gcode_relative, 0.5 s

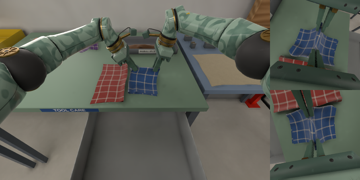R 671 -94 929, 0 22 -97, 100 4 1, 10. L 670 1 930, 2 -56 -83, -100 -4 0, 3. Base. Head 0 46. Camera 185 0 1284, 69 0 -72, 0 -100 0

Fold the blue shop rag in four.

T1 G91 G1 X-1.7 Y0.2 Z50.0 A0.0 B0.0 C-0.3 S5.8
T2 G91 G1 X-2.6 Y-0.1 Z50.2 A0.0 B0.0 C0.0 S0.0
